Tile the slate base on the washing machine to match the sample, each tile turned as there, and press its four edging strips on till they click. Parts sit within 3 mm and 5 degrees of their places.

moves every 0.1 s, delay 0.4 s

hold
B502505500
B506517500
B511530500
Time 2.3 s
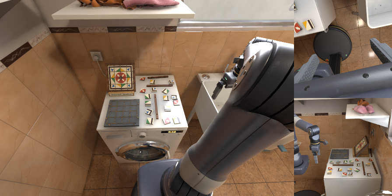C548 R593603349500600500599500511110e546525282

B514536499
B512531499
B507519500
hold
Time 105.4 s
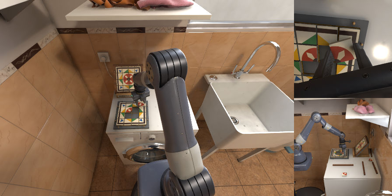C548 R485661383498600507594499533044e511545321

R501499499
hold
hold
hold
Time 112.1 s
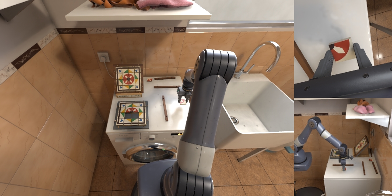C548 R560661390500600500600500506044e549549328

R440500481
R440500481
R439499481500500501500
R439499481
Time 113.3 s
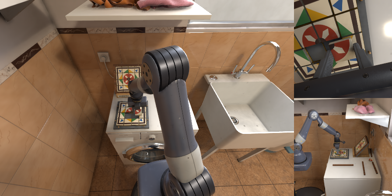C548 R482661366501600500600499505044e510541315

hold
R501500499
R501503500
R502505499
R502506499
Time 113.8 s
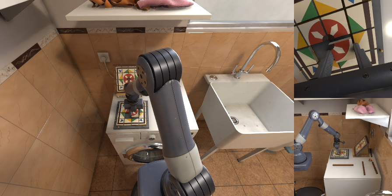C548 R479664365500600500600500504044e507542316

R501505499
R501503500
R501501500500499500510
R501500500500499500509
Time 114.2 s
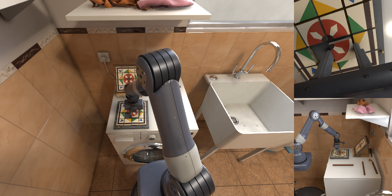C548 R479666365500600500600500504044e507543316

hold
hold
R501498499
R502490500
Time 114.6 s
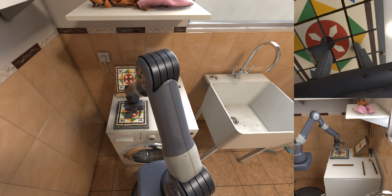C548 R479667365500600500600500505052e506544317

R506482504501497499460
R518477519505488497460
R532475533509479494460
R539473542512474494465
R540473545513473494500
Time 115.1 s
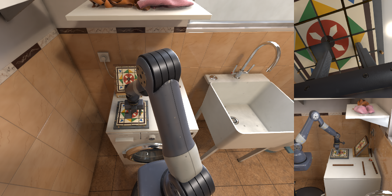C548 R479665366500600500600500505048e507543317

R537476549514474495500
R531481554513475497500
R525489558512478499500
R519495561511482499500
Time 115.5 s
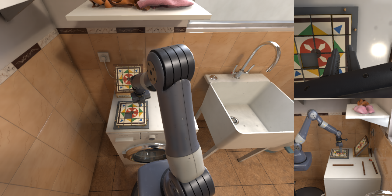C548 R493654381505599515593490535012e513539314

R511502561509485500500
R505507563507488501500
R502511563506490501500
R499513561506492501500
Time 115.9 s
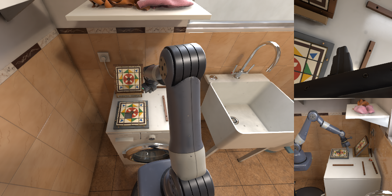C548 R505647404500594534575478562000e521540318

R497515561505493501500
R497516561505493501500
R497515554504493502500
R496514547504494502500
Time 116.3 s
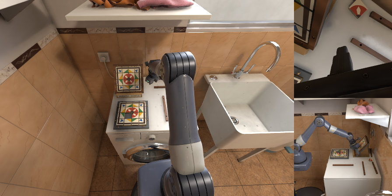C548 R507650431493591542563472572000e523553332

R497516536503496502500
R498519519502498501500
R499515507
R499506502
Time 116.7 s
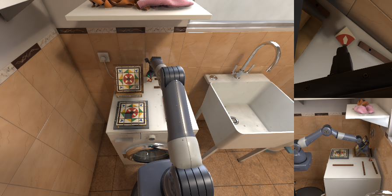C548 R506657456487588546556469577000e524575348

hold
hold
R500502498
R500505498
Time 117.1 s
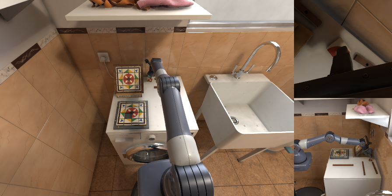C548 R505664464485587547554468578000e524593354

R501510498
R501514498
R501512499
R500508499501499500500
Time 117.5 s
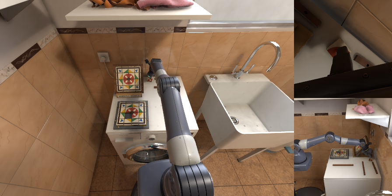C548 R505664464485587547554467577000e524593354

R500504499
R500504498
R500504494499500500500
R499504487498500500500
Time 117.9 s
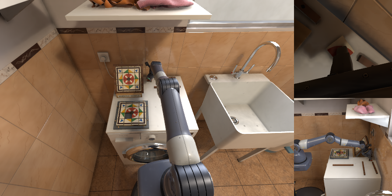C548 R505670464484587547554467578000e524596355

R498504476496500499500
R497505469495499498500
R497505463495499497500
R497505459494499497500
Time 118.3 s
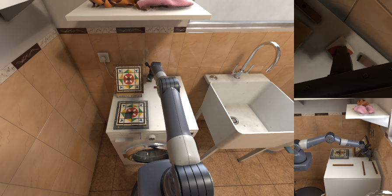C548 R505670463484586548554467578000e524595354

R496505459494499498500
R496505459494499498500
R500505460494499498500
R504505464
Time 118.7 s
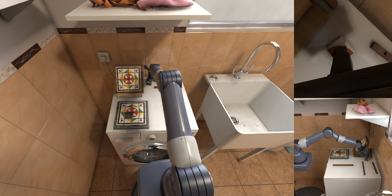C548 R504670450486589543552469580000e523582351

R506505473
R506504482
R505500490
R503496495498499500540
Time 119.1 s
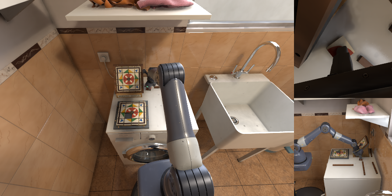C548 R503670435488592538550473582000e522570345

R501495498497497500540
R500495499495495499540
R499496499490491498540
R498495499487487497534
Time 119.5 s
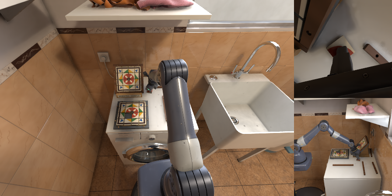C548 R505670429488592536550474583000e523564341

R499494499485485497500
R499494499486486496500
R500496499489489497500
R500497499493493498500
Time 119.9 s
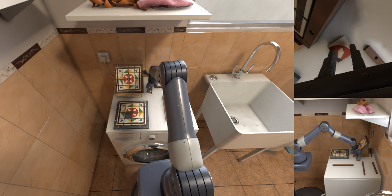C548 R504668429487596524540483590035e523566343

R501498499
hold
hold
R500499499500500500500
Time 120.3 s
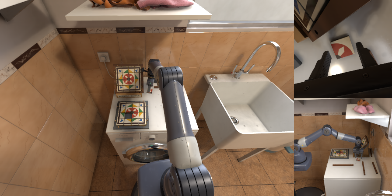C548 R504666429489599504522499598055e522576348

hold
R501501499
R501508498500499500500
R501514498500498500500
R500513499
R500508499500499500500
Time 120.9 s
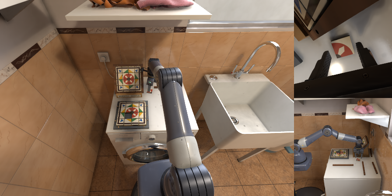C548 R504666429490599502521500598055e522578349

R500504499
R501502499500500500485
hold
hold
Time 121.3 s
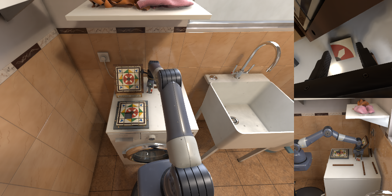C548 R504671428490599502519500598055e522580349

R500499499
R500497499
R500489499500500500495
R501480496500499500500
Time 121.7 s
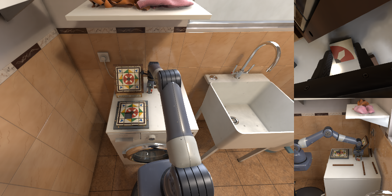C548 R504672428490599502519500598045e522581350

R500473481500494500500
R498472463500487500500
R496481448500480500500
R494493439500476500500
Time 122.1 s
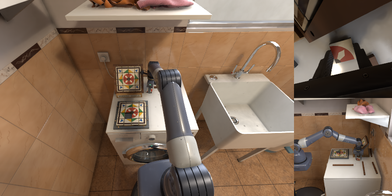C548 R504670428490599502519500598044e522580349

R489498435499471500500
R483499436499466500500
R475500440499459500500
R467499445500454500500
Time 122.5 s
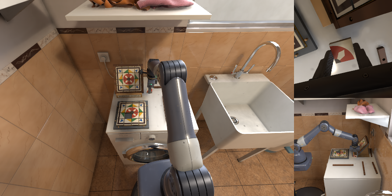C548 R503661415490599500501500600044e522563340

R459499454500450500500
R454499462499448500500
R453499468499449500500
R456500472500453500500
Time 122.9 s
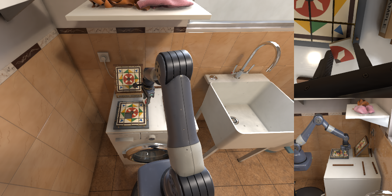C548 R495661388491599495452500588044e518548327

R468505480500466501500
R484510489500482501500
R495508496500493501500
hold
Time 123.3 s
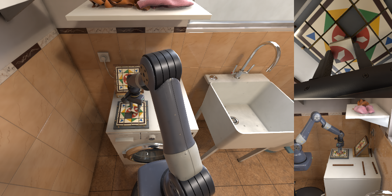C548 R476661370497599490405501530044e507546320

R501499500500500500500
hold
R501500499
R501503499
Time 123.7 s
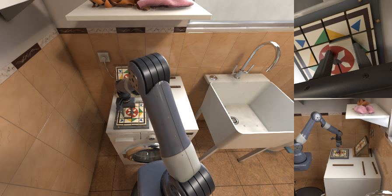C548 R467664365501599490400500496044e501547319

R501505500
R500505500
R501504500
R501503499
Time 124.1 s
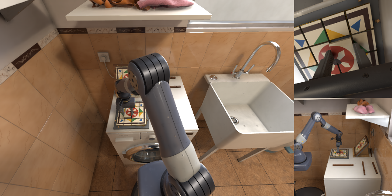C548 R467664365501599490400500496044e501548319

R501502499500500500510
R501500499500500500509
hold
hold
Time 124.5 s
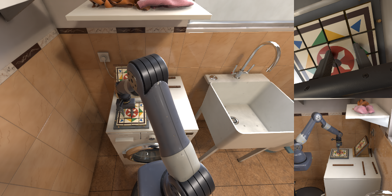C548 R467666365501599490400500496044e500549320

hold
R501495499
R501490499500500500460
R504488499501500500460
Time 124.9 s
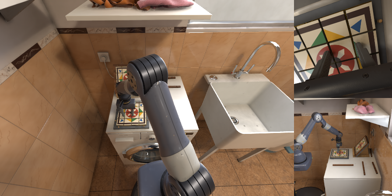C548 R467667365501599490400500496053e500549320

R509490500502500501460
R520494501505500501465
R529499501507500500500
R524502500506500500500
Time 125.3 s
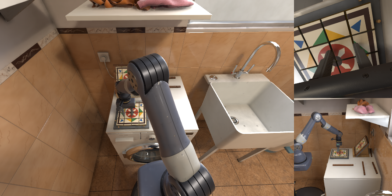C548 R467664365501599490400501496040e500548319

R515505500504500500500
R507504500
hold
R501502499
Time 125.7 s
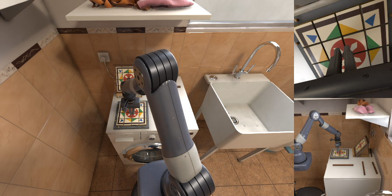C548 R476663365500600497400500496004e505544316

R501505499
R500506499
R500505499
R501503500
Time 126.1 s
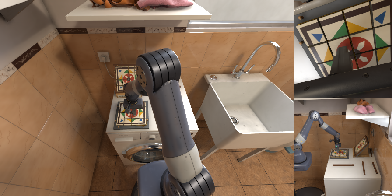C548 R478664365500600500400500496000e506543316

hold
R503500500
R504500499
R505500499
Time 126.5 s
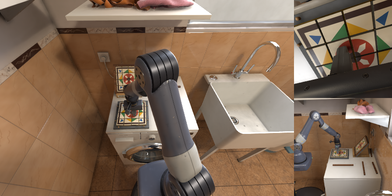C548 R478667365500600499400500496000e506544317

R505498500
R504491500
R503483499500500500540
R502480499500500500540
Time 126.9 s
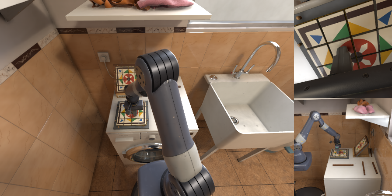C548 R479667365500600499400500496000e506544318

R501481499500500500540
R501488499500500500540
R501495499500500500538
hold
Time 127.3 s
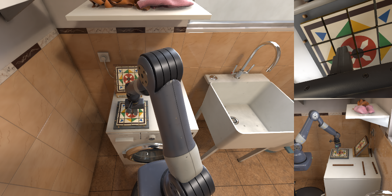C548 R480663365500600500400500496003e507542316

hold
hold
hold
hold
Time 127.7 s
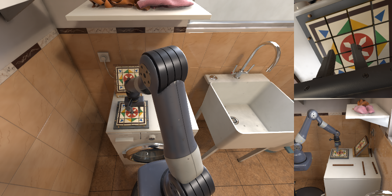C548 R480659365500600500400500496039e509540313

hold
hold
R501500500
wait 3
R507499507500504501460
R514500516501510501460
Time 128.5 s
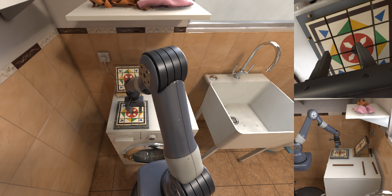C548 R480659365500600499400500496055e509540313

R523500530501517502460
R532500541500523503460
R537501548500527503463
R538501550501528503500
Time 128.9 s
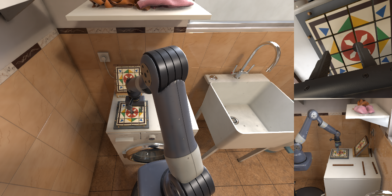C548 R482659368500600500400500500050e510540314

R539501550502528503500
R538501549503528502500
R538501550503528502500
R539501551503528502500
